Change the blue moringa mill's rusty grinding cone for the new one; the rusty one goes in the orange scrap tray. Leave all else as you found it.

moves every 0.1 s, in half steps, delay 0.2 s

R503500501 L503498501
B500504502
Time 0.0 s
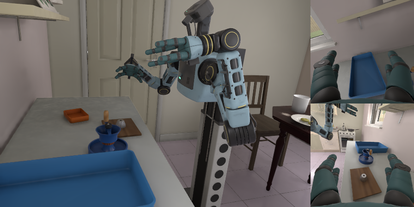C519 R472563548507513401401488492111t519434631i519566631m481566631r481434631e523596637 L505518412407522472478526594112t519566631i519434631m481434631r481566631e581578427

B500513507
L504500499 B500526513
B500538519
B499548524
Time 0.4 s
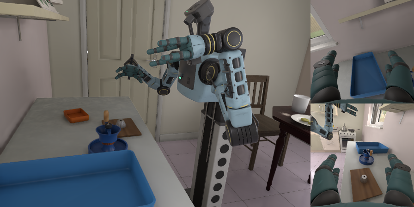C519 R473563545508513401401488490111t519434631i519566631m481566631r481434631e523596635 L508517409407522471477527594112t519566631i519434631m481434631r481566631e582578425

B499555527
B499558528
R501498504 B499556528
B499552527
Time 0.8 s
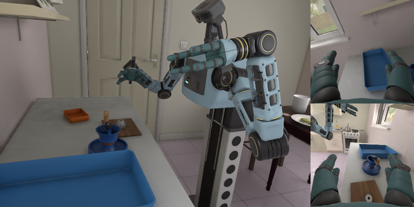C519 R481563516515513402402488483111t519434631i519566631m481566631r481434631e523596613 L525518383409522464470526592112t519566631i519434631m481434631r481566631e596579407

B499546523
B499536518
B500524512
B500511506
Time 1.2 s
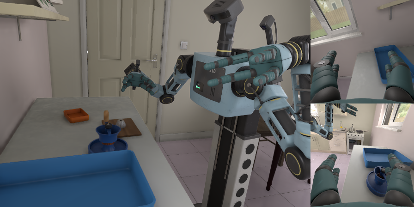C519 R490563488523514404404488476111t519434631i519566631m481566631r481434631e526596587 L545518358412522457463526589112t519566631i519434631m481434631r481566631e615578388

hold
hold
hold
hold
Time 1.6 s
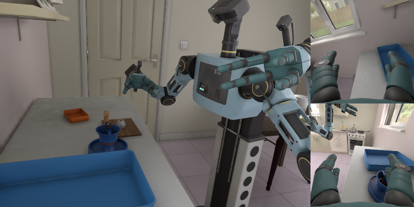C519 R492563483524513404404488474111t519434631i519566631m481566631r481434631e527596580 L549518355413522456462526589112t519566631i519434631m481434631r481566631e620578382

hold
hold
hold
hold
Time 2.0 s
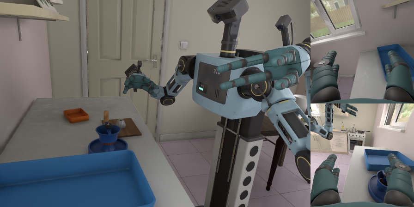C519 R492563483524513404404488474111t519434631i519566631m481566631r481434631e527596580 L549518355413522456462526589112t519566631i519434631m481434631r481566631e620578383

R485496484518496519500t500505500i500495500m500495500r500505500
R468492463536492537500t500511500i500489500m500489500r500511500
R453490452550488551500t500512500i500488500m500489500r500512500
R448492450554486554500t500511500i500489500m500489500r500511500
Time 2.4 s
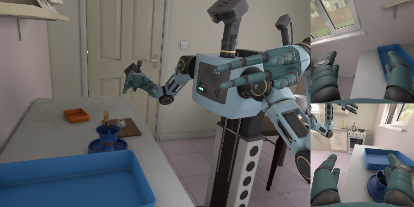C519 R491563482525519405405485472110t519437631i519563631m481563631r481437631e525595580 L549518355413522456462526589112t519566631i519434631m481434631r481566631e620578383

R447496452555484553500t500511500i500489500m500489500r500511500
R449498451557480553500t500511500i500489500m500489500r500511500
R451502453558476550500t500511500i500489500m500489500r500511500
R452508450558472548500t500510500i500490500m500490500r500510500
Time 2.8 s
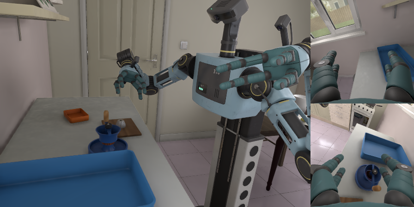C519 R482563473522555419416468456081t519452631i519549632m481549632r481451632e501580574 L549518355413522456462526589112t519566631i519434631m481434631r481566631e620578383

R454512449559470546500t500504500i500491500m500491500r500509500
R459518450560466543500t500504500i500496500m500496500r500504500
R461522451560464539500t500500499i500500499m500500499r500500499e465400394
R462528453561462534500t500507499i500491499m500491499r500509499e476388396
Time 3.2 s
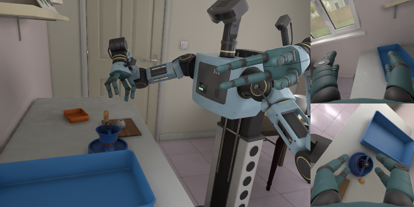C519 R474565465515583446435467431059t519462631i519538632m481538632r481462632e486566555 L549518355413522456462526589112t519566631i519434631m481434631r481566631e620578383

R460534453564460531500t500501500i500498500m500498500r500502500e491382396
R460536458560460528500t500507500i500489499m500490499r500511499e508396389 Le500498500
R469528471545460521500t500498500i500502500m500502500r500498500e514424415
R481516484527462513500t500498500e513446445
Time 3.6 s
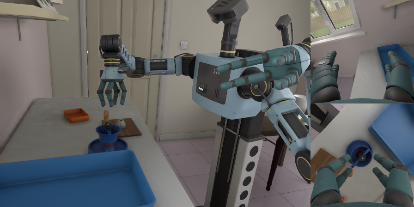C519 R467571457506598483459487410051t519466631i519534631m481534631r481466631e482549537 L549518355413522456462526589112t519566631i519434631m481434631r481566631e620578382

R492506497512472508500
hold
hold
hold
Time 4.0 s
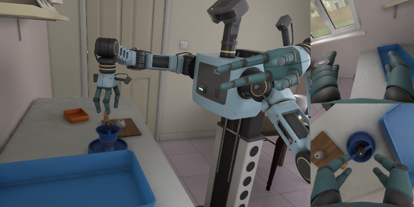C519 R463574454500600500478500402053t519465631i519535631m481535631r481465631e483538526 L549518354413522456462526589112t519566631i519434631m481434631r481566631e620578382

R501500502500500500500
hold
hold
R505504507500548500500t500505500i500495500m500495500r500505500
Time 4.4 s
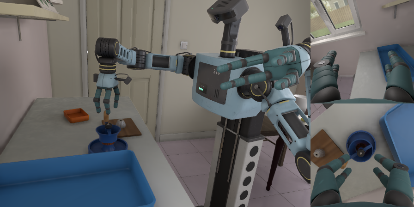C519 R463574454500600500479500402054t519465631i519535631m481535631r481465631e483538526 L549518354413522456462526589112t519566631i519434631m481434631r481566631e620578382

R507508508499594498500
R509512512499630498500t500505500i500495500m500495500r500505500
R509512512500640500500t500501500i500499500m500499500r500501500
R510512513500642500500t500508499i500488498m500488498r500512498e496506512
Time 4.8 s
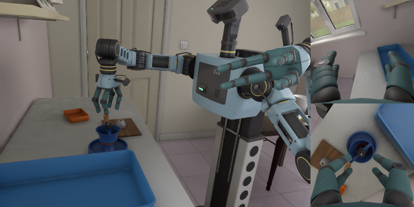C519 R464575454500600500449500414046t519469631i519532631m481532631r481468631e483539526 L549518354413522456462526589112t519566631i519434631m481434631r481566631e620578382

R510512513500642500500t500502500i500497500m500497500r500503500
R510512513500642500500t500508498i500488497m500488497r500512497
R509514512500644500500t500498501i500503501m500503501r500497501
R509514512500644500500t500498501
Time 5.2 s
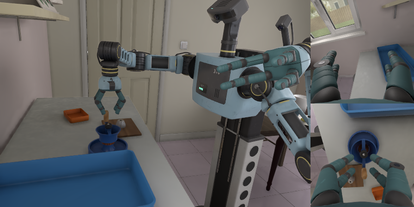C519 R465578456500600500402500480035t519474631i519525630m481526630r481475630e483541528 L549518354413522456462526589112t519566631i519434631m481434631r481566631e620578383

R509514512500638500500e497510510
R506508510500608500500
R506504509500572500500m500501500
R504502505500536500500
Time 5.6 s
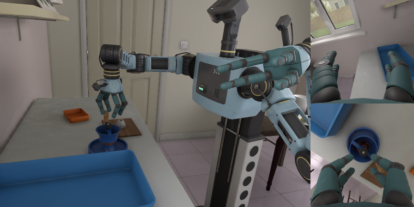C519 R466580457500600500419500559038t519473631i519527631m481528631r481473631e482543530 L549518354413522456462526589112t519566631i519434631m481434631r481566631e620578383

R501500504500516500500
hold
hold
hold
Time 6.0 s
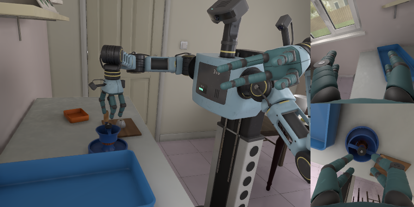C519 R467581458500600500435500576039t519472631i519528631m481528631r481472631e482544531 L549518354413522456462526589112t519566631i519434631m481434631r481566631e620578382

hold
hold
R504498505
hold
R502498506
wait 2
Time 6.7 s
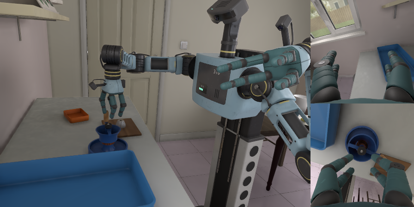C519 R467580458500600500435500576039t519472631i519528631m481528631r481472631e482543531 L549518354413522456462526589112t519566631i519434631m481434631r481566631e620578382

hold
R503526503500498500500t500501500i500499500m500498500r500501500
R504552505
R504564505
R501556504i500499500r500501500
R501536504
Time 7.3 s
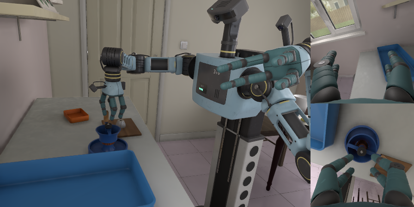C519 R467584458500600500435500576038t519473631i519527631m481527631r481473631e482545532 L549518354413522456462526589112t519566631i519434631m481434631r481566631e620578382

R501518502
hold
hold
R501500504
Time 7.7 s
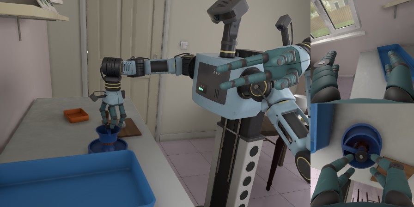C519 R467592458500600500435500576037t519473631i519527631m481526631r481473631e482549533 L549518354413522456462526589112t519566631i519434631m481434631r481566631e620578382

hold
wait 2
R501502502500498500500t500504499i500495499m500496499r500505499
R501506502t500510497i500486496m500486496r500514496
Rt500511500i500490500m500490500r500510500
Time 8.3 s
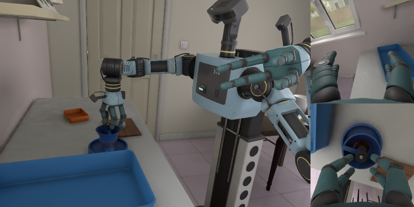C519 R467592458500600500435500576037t519473631i519527631m481526631r481473631e482549533 L549518354413522456462526589112t519566631i519434631m481434631r481566631e620578382

Rt500507498i500489497m500489497r500511497
Rt500517493i500475488m500476489r500524489
Rt500528484i500459472m500463474r500537474
Rt500529483i500458469m500467475r500533474
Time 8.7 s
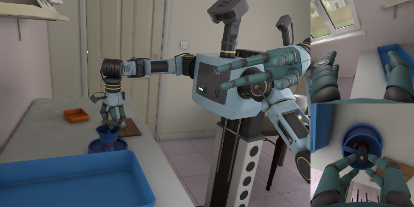C519 R467593458500600500434500575021t519481630i519518630m481514629r481486629e482549533 L549518354413522456462526589112t519566631i519434631m481434631r481566631e620578382

R500500504500498500500t500532482i500456468m500470477r500530477
R498504505500484500500t500531483
R497508508498470501500
R495508509498458501500
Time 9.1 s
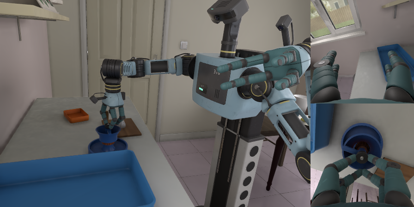C519 R467593458500600500433500574018t519482629i519517630m481505625r481495625e482550533 L549518354413522456462526589112t519566631i519434631m481434631r481566631e620578382

R495506509499452498500
R492506507501450497500
R492506507501450497500e500492504
R492506507500450500500
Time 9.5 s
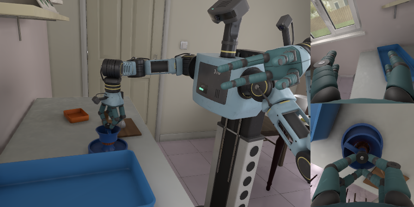C519 R467593459500600500418500557018t520482629i519517630m481505625r481495625e482550534 L549518355413522456462526589112t519566631i519434631m481434631r481566631e620578382

R492506507500450500500
R491502506500450500500
R493500505502452499500
R495498504502466499500
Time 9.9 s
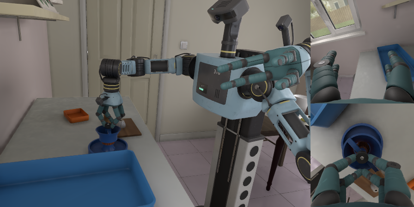C519 R465593460500600499405500531018t519482629i519517630m481505625r481495625e482548534 L549518355413522456462526589112t519566631i519434631m481434631r481566631e620578382

hold
hold
hold
hold
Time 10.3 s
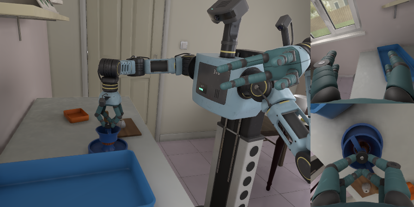C519 R464593460500600500401500514018t519482629i519517630m481505625r481495625e482548534 L549518354413522456462526589112t519566631i519434631m481434631r481566631e620578382

R497500503500480500500t500530484i500457469m500472478
R493500505500456500500t500529485i500457470m500472479r500528479
R486500503497416499500
R481500501497384499500i501458471m500473480
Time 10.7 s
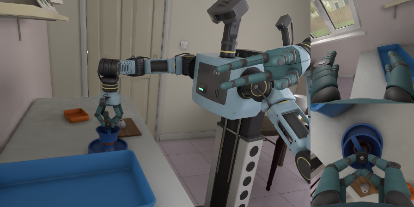C519 R464593460500600500400500508018t519482629i519517630m481505625r481495625e482548534 L549518354413522456462526589112t519566631i519434631m481434631r481566631e620578382

R479500495500360500500t499528486i501459472r500527480e502490484
R481500490500352500500i501459472m500474481e503484481
R483500485500348500500i501459472
R489500483498348501500i501459472
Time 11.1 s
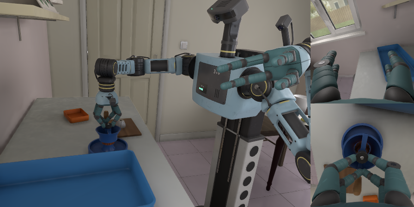C519 R461593459500600500417500444018t519482629i519517630m481505625r481495626e482548533 L549518354413522456462526589112t519566631i519434631m481434631r481566631e620578382

R495500481498348501500i501459472
R498500479498348501500
R505500479501348502500
R510500481499346503500e505492474
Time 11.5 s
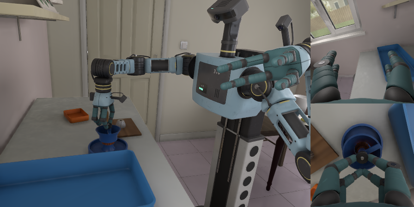C519 R459593455501600500492500400018t518483629i519517630m481505625r481495626e483546529 L549518354413522456462526589112t519566631i519434631m481434631r481566631e620578383

R515500483499346503500e504490483
R518500486498348501500e504492488
R522500491500348500500e503494492
R525500497500348500500
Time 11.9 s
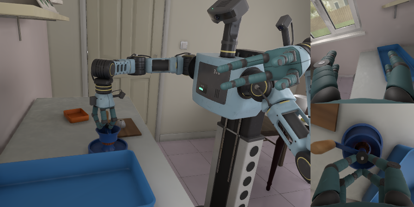C519 R461593451500600500574500432018t518483629i519517630m481505625r481495626e483545525 L549518354413522456462526589112t519566631i519434631m481434631r481566631e620578383

R525500503500346500500
R525500509498350501500t501521491i500467482m500480487r500521487
R522500513498366501500t500507497i500488495m500493496r500508496
R516500513498390501500t500499500i500501500m500501500r500499500
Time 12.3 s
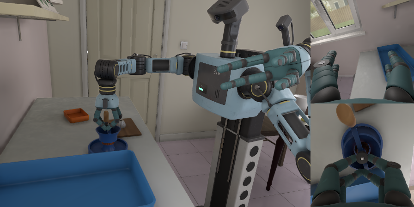C519 R465593450501600500599499515018t518483629i519517630m481505625r481495626e484544524 L549518354413522456462526589112t519566631i519434631m481434631r481566631e620578382

R511500511500430500500t500497500i500503500m500503500r500497500
R506500509500464500500t500496500i500505500m500504500r500496500
Rr500497500
Ri500502500
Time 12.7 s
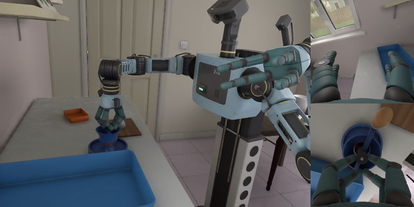C519 R467593452500600500573500568024t518479630i519520630m481507626r481492626e483545526 L549518355413522456462526589112t519566631i519434631m481434631r481566631e620578382

Ri500501500m500509502r500491502
Rt500499501i500502501m500512504r500489504
R498498501500520500500t500498501m500512504r500488504e501490497
R495498498500552500500i500502501m500509503r500491503
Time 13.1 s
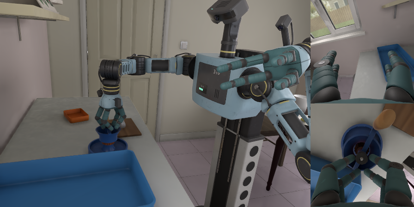C519 R467593452500600500571500570029t518477629i519523630m481513627r481487627e483545527 L549518354413522456462526589112t519566631i519434631m481434631r481566631e620578382

R490498495500588500500
R483500496500616500500m500503501r500496501
R481500501500632500500
R481500505500640500500m500502500
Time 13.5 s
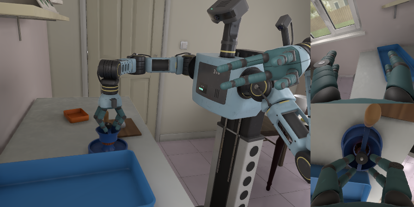C519 R466593451500600500590500543033t518475630i519525631m481523630r481477631e483544526 L549518354413522456462526589112t519566631i519434631m481434631r481566631e620578383

R482498509500642500500m500501500e501502502
R483498511500642500500e500496504
R484498515500642500500
R487498516500642500500
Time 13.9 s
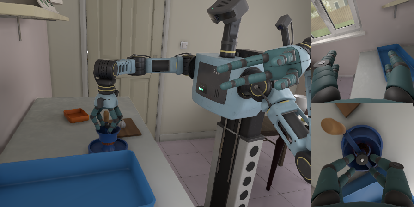C519 R462593451501600500593499463033t518475630i519525631m481525631r481475631e484545525 L549518354413522456462526589112t519566631i519434631m481434631r481566631e620578382

R490498519500642500500
R494500522500642500500
R498500522500642500500e497504519
R502500523500642500500e496502517
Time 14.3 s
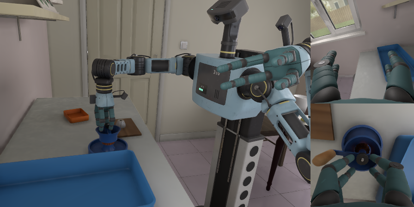C519 R460593454500600500534500406033t518475630i519525631m481525631r481475631e483545527 L549518354413522456462526589112t519566631i519434631m481434631r481566631e620578382

R506498521500642500500e497502519
R510500520500642500500e497508514
R514498518500644500500e498510516
R517500515499644498500e497510510
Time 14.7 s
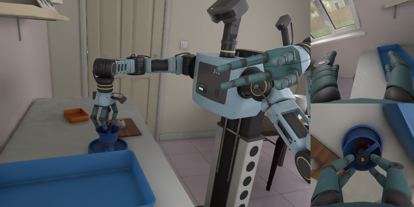C519 R460593457500600500453500412033t518475630i519525631m481525631r481475631e482546530 L549518355413522456462526589112t519566631i519434631m481434631r481566631e620578383

R520500512499642498500e498506512
R520498507499642498500
R520498503500642500500
R520498501500642500500
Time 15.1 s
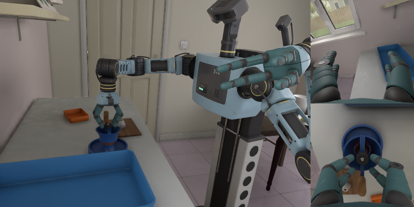C519 R463593459500600500403500477033t518475630i519525631m481525631r481475631e482547533 L549518354413522456462526589112t519566631i519434631m481434631r481566631e620578383

R521500498502642499500
R521500494500642500500e502506488
R519500493500624500500t501509501i500495500m500491500r500505500e502504488
R512498493500592500500e502498493
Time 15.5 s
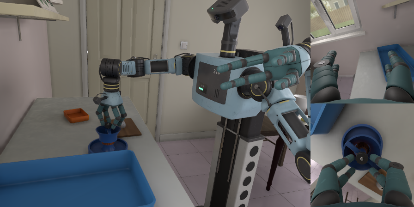C519 R466593459500600500418500557033t518475630i519525631m481525631r481475631e482549533 L549518354413522456462526589112t519566631i519434631m481434631r481566631e620578383

R506500500500546500500t500504500m500496500r500505500e500498496
R500498504500498500500i500495500m500496500r500505500
R494500511500450500500i500501500r500505500
R490500517500406500500t500513496i500485495m500485495r500515495
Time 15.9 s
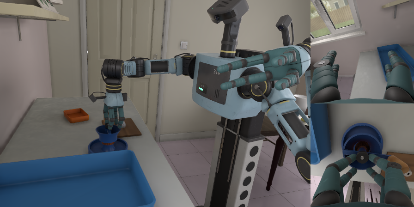C519 R468593457500600500454500589024t518481631i519521631m481518631r481480631e482549532 L549518354413522456462526589112t519566631i519434631m481434631r481566631e620578382

R486498518500376500500t500524490i500470485m500471485r500529485
R482498516500362500500t500530485i500461476m500464476r500535476
R479498513500358500500t500526486i500465479m500477484r500523484
R478498509497358499500t500522489i500469483m500483489r500517489e499488503
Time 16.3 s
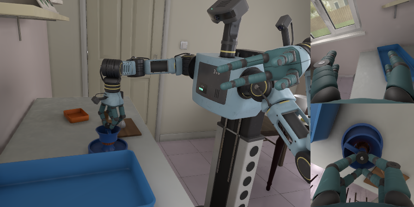C519 R466593459500600500415500552019t518483631i519518631m481505626r481494627e482549533 L549518354413522456462526589112t519566631i519434631m481434631r481566631e620578382

R475498503498358501500t500520491i500472485m500485491r500514491
R478498498498358501500t500519492i500473487m500487492r500513493
R480496493500356500500t500518493i500474488m500488493r500513493
R482498488500356500500r500512493
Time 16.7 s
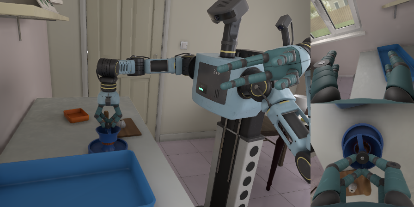C519 R463593460500600500404500471019t519483630i519518631m481504626r481494626e482548534 L549518354413522456462526589112t519566631i519434631m481434631r481566631e620578382

R485498484500356500500i500475488r500512494e505488474
R491498482498356501500t500517493m500489494r500511494e503486471
R496498480498358501500i500476489m500490494
R500496478498358501500m500490495r500510495
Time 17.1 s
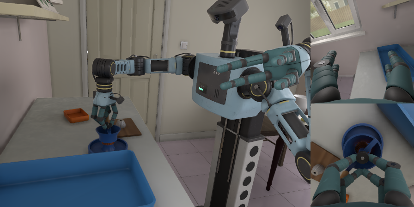C519 R459593457501600500458500409019t519483630i519519631m481504626r481494627e482546531 L549518354413522456462526589112t519566631i519434631m481434631r481566631e620578382

R505498479500356500500t500516494i500477490
R512498480500356500500
R517498483500356500500e506492483
R519498488498358501500
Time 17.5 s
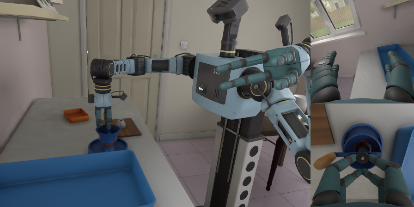C519 R459593453501600500540500409019t519483630i519519631m481505626r481494627e483545526 L549518355413522456462526589112t519566631i519434631m481434631r481566631e620578383

R522496491498358501500
R525496497498358501500
R526498501500356500500m500491495r500509495
R526498507500356500500e498494505
